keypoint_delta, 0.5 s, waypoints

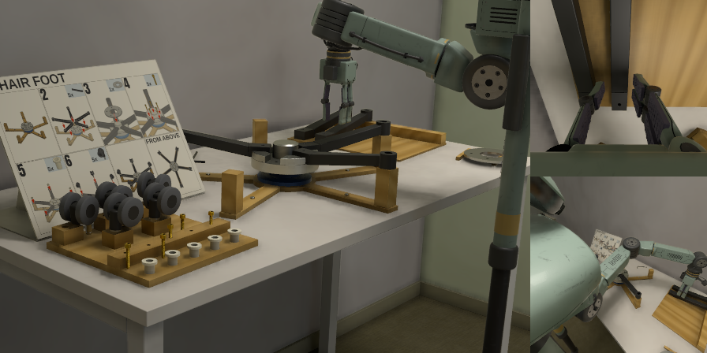R 201 441 2259, 0 100 0, 80 0 -60, 45. Base. Camera 513, 1 26 96, 100 -3 0

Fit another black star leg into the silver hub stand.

R501540499 B500500500
